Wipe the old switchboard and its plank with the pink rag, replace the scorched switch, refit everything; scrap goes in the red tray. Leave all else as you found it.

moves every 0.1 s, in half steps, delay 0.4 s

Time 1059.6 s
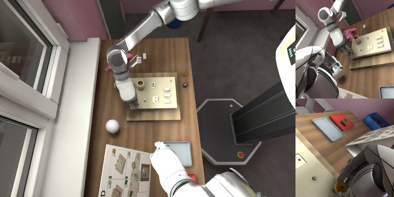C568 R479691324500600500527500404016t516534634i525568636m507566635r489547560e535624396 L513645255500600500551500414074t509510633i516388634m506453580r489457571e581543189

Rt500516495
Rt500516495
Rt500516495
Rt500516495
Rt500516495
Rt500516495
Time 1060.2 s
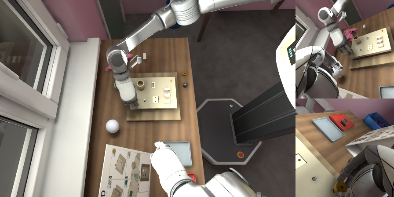C568 R479691324500600500527500404016t516534634i525568636m507566635r489547560e536625396 L513645255500600500551500414074t509510633i516388634m506453580r489457571e581543189

Rt499516495
Rt499516495
Rt499516495
Rt499516495
Rt499516495
Rt499516495
Rt499516495
Rt499515495
Rt499515495
Rt499515496
Rt499515496
Rt499516496
Rt499516495i499490497
Rt499516495
Rt499516495
Rt499516495
Rt499516495
Rt499516495
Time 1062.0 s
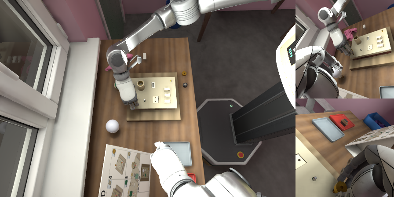C568 R479691324500600500527500404016t516534634i526567636m507566635r489547560e536625396 L513645255500600500551500414074t509510633i516388634m506453580r489457571e581543189

Rt499516495
Rt499516495
Rt499516495
Rt499516495
Rt499516495
Rt499516495
Rt499516495
Rt499516495
Rt499516495
Rt499516495
Rt499516495
Rt499516495
Rt499516495
R502502501t499516495m499494498
R504504501501502502500t499516495
R504506501t499516495
R503506503498500501500t499516495m500495498
R503506503t499516495
R502506501t499516495
R502506501t499516495
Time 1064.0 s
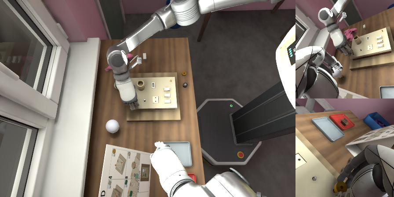C568 R479692323500600500527500404016t516534634i526567636m506566635r489547560e536626396 L513645255500600500551500414074t509510633i516388634m506453580r489457571e581543189

R502506501t499516495
R503506503t499516495
R503504503t499516495
Rt499516495
Rt499516495
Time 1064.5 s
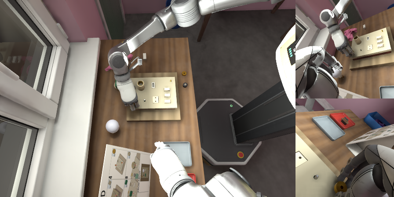C568 R479695323500600500527500404016t516534634i526567636m506566635r489547560e537627395 L513645255500600500551500414074t509510633i516388634m506453580r489457571e581543189

R502500501t499516495
Rt499516495
Rt499516495
Rt499516495
Rt499516495
Rt499516495
Rt499516495
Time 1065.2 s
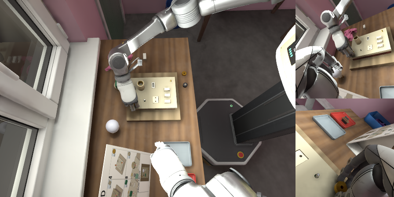C568 R479696324500600500527500404016t516534634i526567636m506566635r489547560e537628395 L513645255500600500551500414074t509510633i516388634m506453580r489457571e581543189

Rt499516495e496492493
Rt499516495i498489496e489478497
Rt499516495e485466498
Rt499516495e485464498
Rt499516495i498490497e486464496
Rt499516495e488466493
Rt499516495e486464489
Rt498516495e488462487
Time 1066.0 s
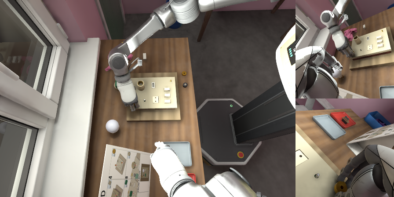C568 R479696323500600500527500404016t516534634i526567635m506566635r489547560e535623396 L513645255500600500551500414074t509510633i516388634m506453580r489457571e581543189

Rt498516495e487464483
Rt498516495e488464481
Rt498516495e490466480
Rt498516495e491466476
Rt498516495e492466473
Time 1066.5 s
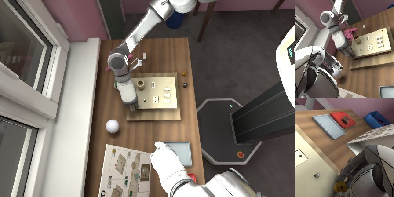C568 R479696323500600500526500404016t516534634i526567635m506566635r489547560e531612395 L513645255500600500551500414074t509510633i516388634m506453580r489457571e581543189

Rt498516495e491468467
Rt498516495e494466466
R502498501501504502500t498516495e496468472
R503500503502540501500t498516495e500476523
R503500503500582500500t498516495
